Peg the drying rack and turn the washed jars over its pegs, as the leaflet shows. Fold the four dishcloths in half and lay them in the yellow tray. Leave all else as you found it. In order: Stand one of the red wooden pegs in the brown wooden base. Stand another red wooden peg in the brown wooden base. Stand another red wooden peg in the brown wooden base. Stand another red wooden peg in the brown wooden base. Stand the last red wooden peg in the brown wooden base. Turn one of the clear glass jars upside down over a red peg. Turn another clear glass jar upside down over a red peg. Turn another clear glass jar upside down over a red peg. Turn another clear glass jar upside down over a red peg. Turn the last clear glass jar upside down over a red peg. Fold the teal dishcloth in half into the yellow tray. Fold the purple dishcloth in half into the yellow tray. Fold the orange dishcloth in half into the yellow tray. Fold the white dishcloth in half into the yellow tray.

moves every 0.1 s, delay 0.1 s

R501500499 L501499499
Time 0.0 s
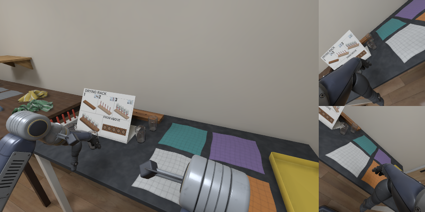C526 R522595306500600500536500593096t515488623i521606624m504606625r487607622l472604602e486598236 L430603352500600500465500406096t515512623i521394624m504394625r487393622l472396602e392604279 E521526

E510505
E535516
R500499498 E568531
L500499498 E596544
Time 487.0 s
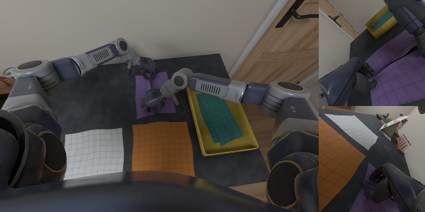C564 R492659322498600500401498486033t515523624i521571625m504571626r487572622l472574609e586590298 L485659369501600501401501485011t515465624i521439625m504438625r487443622l472442610e413584311 E506564

Rt500510499i500496499m500497499r500494500l500494500
R501500499t501518497i500492499m500495499
Rt502520495i500491498m500495499
Rt501513496i500493498m500495499r500497500l500498500
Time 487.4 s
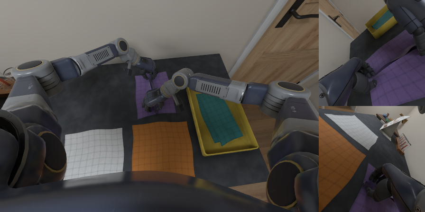C564 R492659322498600500401498486023t515530623i521568625m504569625r487567622l472569609e586590298 L485659369501600501401501485011t515465624i521439625m504438625r487443622l472442610e413584311 E506564

Rt500504499i500496499m500496499r500496500l500496500
Rt499497502i500500501m500498500
R501500500t500499501i500499500m500498500r500498500
Rt500503500i500497500m500497500r500498500l500498500
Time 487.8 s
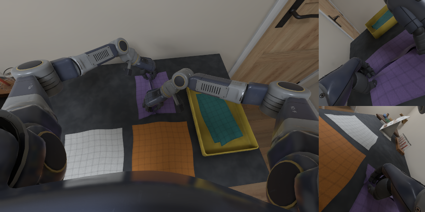C564 R492659322498600500401498486008t516540621i521562624m504564624r487563622l472564609e586591298 L484659369501600501401501485011t515465624i521439625m504438625r487443622l472442610e413584311 E506564

Rt500501500i500498500m500498500r500497500l500498500e500497502
Rt500499501l500498500
R502500499t500501500i500497500m500497500r500497500l500497500
Rt500500501i500498500m500498500
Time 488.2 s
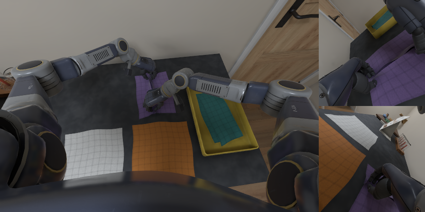C564 R492659322498600500401498486007t516540621i521561624m504563624r487560622l472562609e587590298 L485659370501600501401501485011t515465624i521439625m504438625r487443622l472442610e413584311 E506564

Rt500498501i500499500
Rt499497501m500499500r500498500l500499500
R501501500t499496501l500499500
Rt499496501i499500500
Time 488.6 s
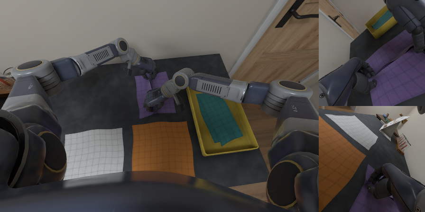C564 R493659322498600500401498486007t516539622i521561625m504561625r487558622l472560609e587590298 L485659370501600501401501485011t515465624i521439625m504438625r487443622l472442610e413584311 E506564

Rt500496501
hold
Rt500503500i500498500m500498500 Ll500499500
Rt501510497i500495499m500497499 Lt500502500i500499500r500498500l500497500
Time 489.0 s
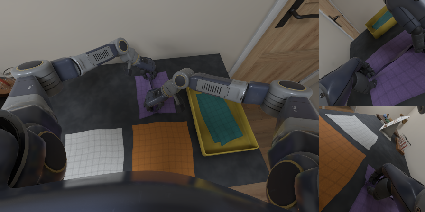C564 R493659322498600500401498486011t515535623i520561625m504561625r487557622l472559609e587590298 L485659370501600501401501485011t515465624i521439625m504438625r487443622l472442610e413584311 E506564

Rt501514495i500492498m500495499 Lt500502501r500496500l500496500
Rr500499500l501499500 Lt500500501i500500501r500499500l500499500
R500499499t501511496i500493498m500496499 Lr500502500l500502500
Rt501511496i500493497m500496498l500498500 Lt501492498i500504499m500502500r500504500l500503500
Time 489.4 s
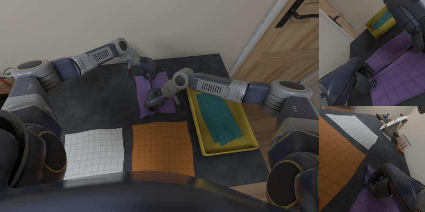C564 R493659322498600500401498486002t515542621i521558624m504559625r487556622l472559609e587590298 L484659370501600501401501485010t515464624i521440625m504438625r487441622l472439610e413584311 E506564

Ri500492497m500496498r500499499 L499502499t502484494i500509497m500505499r500504500l500504500
Rr500498499 Lt502482493i500510496m500506498
Rt501511496
R500499499m500496499
hold
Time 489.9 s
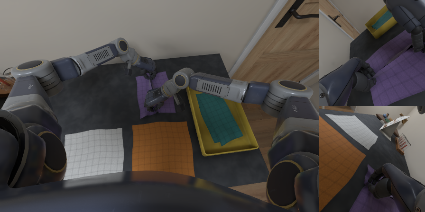C564 R493659322498600500401498486000t516543621i521558624m504558624r487555621l472557609e587589298 L484659369500600501401501485002t516458622i521442625m504440624r487445622l472443610e413584311 E506564

Rl500499500 L499501498
Ri499491497m500496498 Lt501487495
hold
Li499509497
Rt502512495
Rm501496499r500499500
R499499499 L499500499
R498498499 L499498499
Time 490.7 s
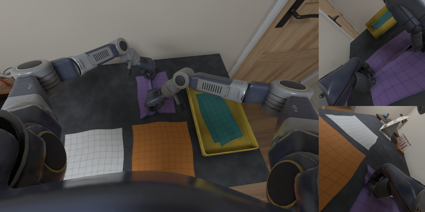C564 R493659322498600500401498486000t516543622i521558625m504557625r487554621l472556609e587589298 L485659369500600501401501485001t516457622i521442625m504440625r487445622l472443610e413584311 E506564

R498496499l500499500 L499497499
R499495499 L499496499
R500494499i500491497 L500494498
R500493499 L500492498
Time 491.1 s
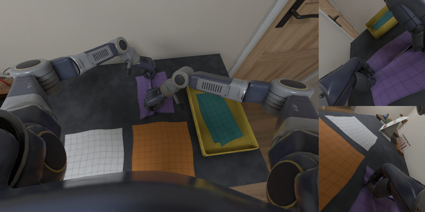C564 R492657322498600500401498486000t516543622i521558625m504556624r487554621l472555609e587589298 L484658369500600500401500485001t516457622i521442625m504440625r487445622l472443610e412584310 E506564

R501491499 L500490499
R501490499 L500489500
R500488499 L501488499
R500486499 L501487498e498490503
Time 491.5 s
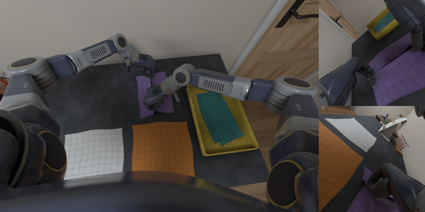C564 R492653322498600500401498486000t516543622i521557625m504556624r487554621l472555609e588587299 L484654369500600500401500485001t516457622i521442625m504440625r487445622l472443610e411582311 E506564

R500490499 L500490499e499491503
L500495499e501497502
R500499499 Le502501501
hold
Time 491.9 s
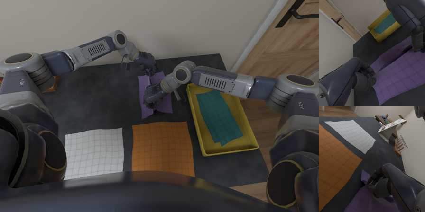C564 R492650322498600500401498486000t516543622i521557625m504556624r487554621l472555609e588585299 L484651369500600500401500485001t516457622i521442625m504440625r487445622l472443610e410579311 E506564

hold
R501494499 L500493499
R501488498 L500487499
R500483498e502489504 L500483499
R500480498 L500480499
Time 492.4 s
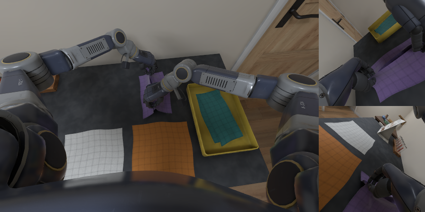C564 R492647322498600500401498486000t516543622i521557625m504556624r487554621l472555609e589584299 L484648369500600500401500485001t516457622i521442625m504440625r487445622l472443610e409578311 E506564

R500477499 L501477499
R500476499 L501475499
R500474499 L500474499
R500473498e502485504 L500473500e498483504
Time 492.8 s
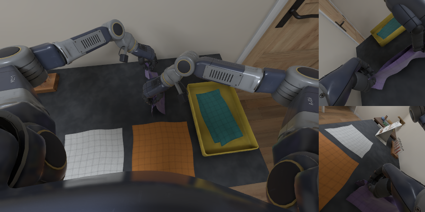C564 R492638322498600500401498486000t516543622i521557625m504556624r487554621l472555609e590579301 L484639369500600500401500485001t516457622i521442625m504440625r487445622l472443610e407573311 E506564

R501473498e502484504 L500473499
R501473499e502486503 L500473499
R500474499e501488503 L500474499
R500477498e500489503 L500477499
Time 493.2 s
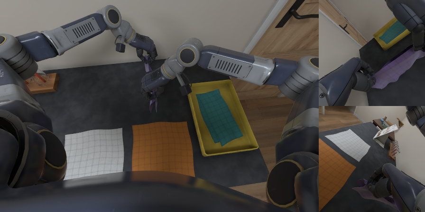C564 R492626321498600500401498486000t516543622i521557625m504556624r487554621l472555609e591572303 L484627369500600501401500485001t516457622i521442625m504440625r487445622l472443610e406565312 E506564

R500481498 L501481499
R500485499 L501485499
R500490499 L501489499
R500494499 L500493499
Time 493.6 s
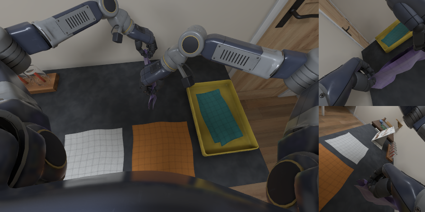C564 R492617321498600500401498486000t516543622i521557625m504556624r487554621l472555609e592568304 L484618369500600500401500485001t516457622i521442625m504440625r487445622l472443610e405561312 E506564

R500497499 L500497499
hold
hold
R501499499 L500499499
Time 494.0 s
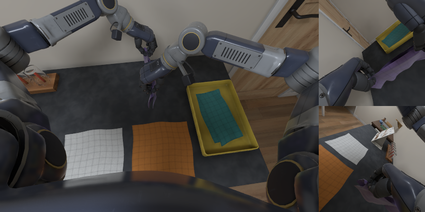C564 R492615321499600500401498486000t516543622i521557625m504556624r487554621l472555609e591567304 L484616369500600500401500485001t516457622i521442625m504440625r487445622l472443610e405560312 E506564

hold
hold
hold
hold
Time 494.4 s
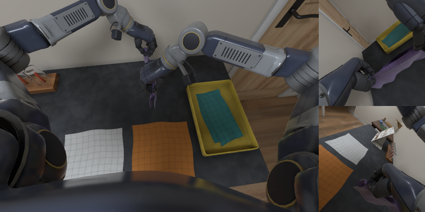C564 R492615321498600500401498486000t516543622i521557625m504556624r487554621l472555609e592567304 L484616369500600500401500485001t516457622i521442625m504440625r487445622l472443610e405560312 E506564

hold
hold
hold
hold
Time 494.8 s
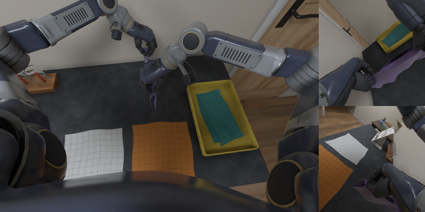C564 R492615321499600500401498486000t516543622i521557625m504556624r487554621l472555609e592567304 L484616369500600500401500485001t516457622i521442625m504440625r487445622l472443610e405560312 E506564

hold
hold
hold
hold
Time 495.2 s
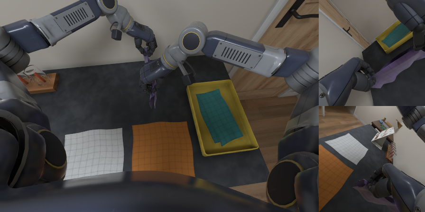C564 R492615321499600500401498486000t516543622i521557625m504556624r487554621l472555609e592567304 L484616369500600500401500485001t516457622i521442625m504440625r487445622l472443610e405560312 E506564

hold
hold
hold
hold
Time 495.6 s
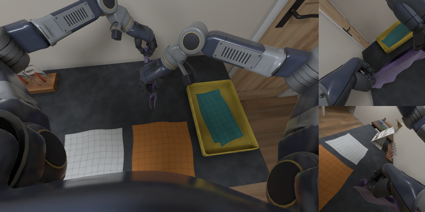C564 R492615321499600500401498486000t516543622i521557625m504556624r487554621l472555609e592567304 L484616369500600500401500485001t516457622i521442625m504440625r487445622l472443610e405560312 E506564

R505500497 L505499497
R511500495 L511499495
R517500492 L518500493
R521500490e518500487 L522500491
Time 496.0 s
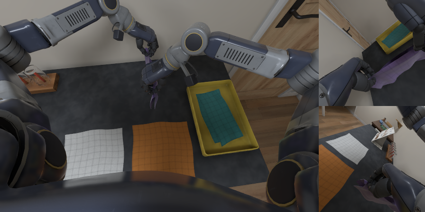C564 R495615320499600500401498486000t516543622i521557625m504556624r487554621l472555609e594568302 L486616369500600500401500485001t516457622i521442625m504440625r487445622l472443610e406560313 E506564

R525500489e520500484 L525499489
R527500489e522501481 L527499489500501500500
R528500489 L529499489e517494510
R528500489 L529499488
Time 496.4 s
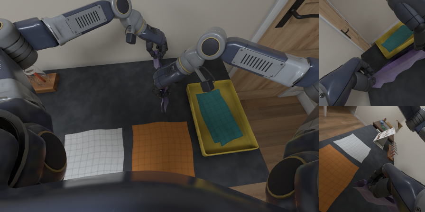C564 R505616316498600500401498486000t516543622i521557625m504556624r487554621l472555609e603568295 L497617365500600500401500485001t516457622i521442625m504440625r487445622l472443610e410559316 E506564

R527500489 L528499488
R527500488500500499500 L527499489500500500500
R527500488e518500475 L527499489
R527501488e517499474 L528500489
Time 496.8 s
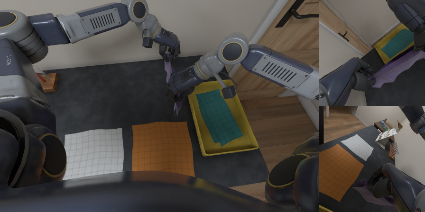C564 R516616313498600500401498486000t516543622i521557625m504556624r487554621l472555609e612570284 L508616361500600500401500485001t516457622i521442625m504440625r487445622l472443610e417557320 E506564

R527501489 L528500489
R527500489 L527500488e521497507
R527500489 L527499489e522494507
R527500489 L527499489
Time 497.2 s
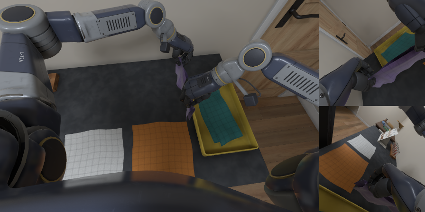C564 R529616307498600500401499486000t516543622i521557625m504556624r487554621l472555609e619570271 L522617356500600500401500486001t516457622i521442625m504440625r487445622l472443610e426556323 E506564

R526500489500500499500 L527499489500501500500
R526500489e508498473 L527499489
R527500488e507498471 L527500488
R527500488e506499470 L527500489
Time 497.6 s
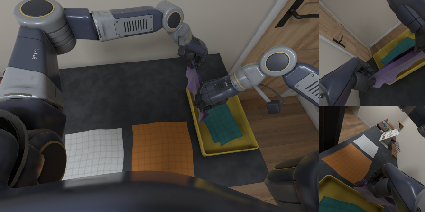C564 R542617303499600500401499486000t516543622i521557625m504556624r487554621l472555609e624571258 L535617351499600499401499487001t516457622i521442625m504440625r487445622l472443610e436555325 E506564

R526500488e504499472 L527499489
R526500489 L527499489
R527501490499501499500 L527500489
R527501491 L527500490e528500499
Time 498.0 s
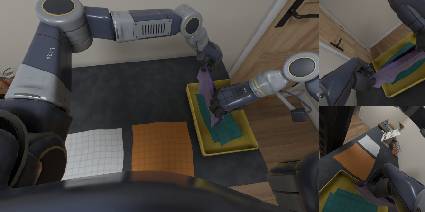C564 R552617299499600501401499486000t516543622i521557625m504556624r487554621l472555609e625570244 L546617348499600499401499487001t516457622i521442625m504440625r487445622l472443610e447554326 E506564

R527502491500500499500 L527501492e529500498
R527502492 L527502493e528503497
R527503493 L527503493e527504495
R528504495 L527503494
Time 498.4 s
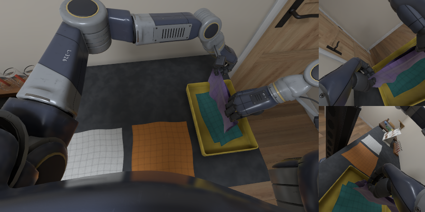C564 R565618295500600501401500487000t516543622i521557625m504556624r487554621l472555609e625570233 L558618344499600499401499486001t516457622i521442625m504440625r487445622l472443610e459554325 E506564

R528504496e499498488 L527504495
R528504496e499496490 L527504496
R527508495 L526507496
R524512496 L524511496
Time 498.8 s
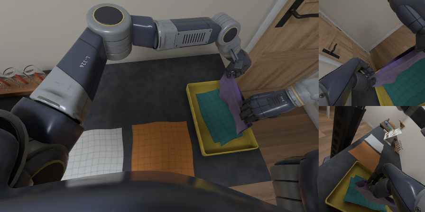C564 R579620293500600500401500487000t516543622i521557625m504556624r487554621l472555609e624570227 L573620342499600499401499487001t516457622i521442625m504440625r487445622l472443610e472557322 E506564

R518515497 L519515497
R512517498 L512518498
R505516498 L505516499
R501512499 L500511499
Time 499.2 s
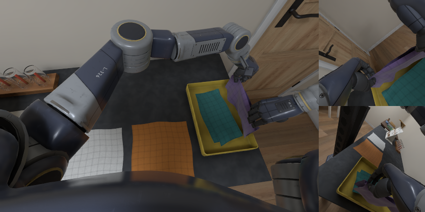C564 R588627292499600500401499487000t516543622i521557625m504556624r487554621l472555609e623573224 L581627341499600499401499487001t516457622i521442625m504440625r487445622l472443610e482563317 E506564

R499506499e500501502 L499505498
Re501497502 L499501499
hold
hold
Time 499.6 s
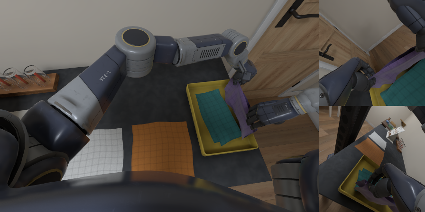C564 R589630292500600500401500487000t516543622i521557625m504556624r487554621l472555609e622574224 L582630341499600500401499487001t516457622i521442625m504440625r487445622l472443610e483565316 E506564

hold
hold
R498499499 L497498499
R497499499
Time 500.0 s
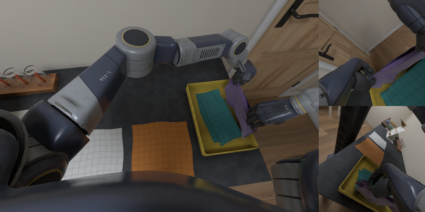C564 R589630292500600500401500487000t516543622i521557625m504556624r487554621l472555609e622574224 L582630341499600500401499487001t516457622i521442625m504440625r487445622l472443610e483565316 E506564

hold
L498499499
hold
hold
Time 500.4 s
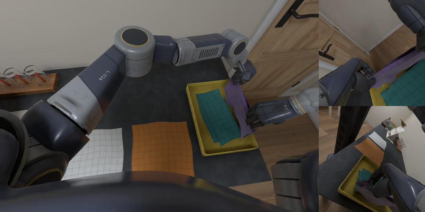C564 R588630292500600500401500487000t516543622i521557625m504556624r487554621l472555609e622574224 L582630341500600500401499486001t516457622i521442625m504440625r487445622l472443610e483565317 E506564

hold
R499499499
hold
hold
